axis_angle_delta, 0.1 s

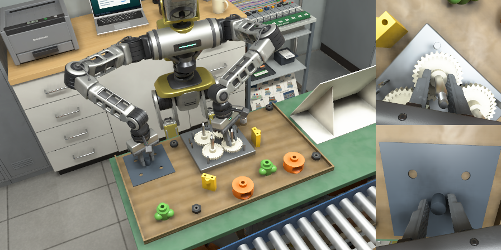R 447 -277 34, 0 0 -100, 36 -93 0, 31. L 493 48 70, 20 14 -97, 59 -81 0, 25. Base. Camera 1457 -288 1065, -74 14 -66, 26 96 -9

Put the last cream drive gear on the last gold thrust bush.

right position: 0.0 0.0 -0.1
left position: 0.0 0.0 -0.1; gripper: 1.4
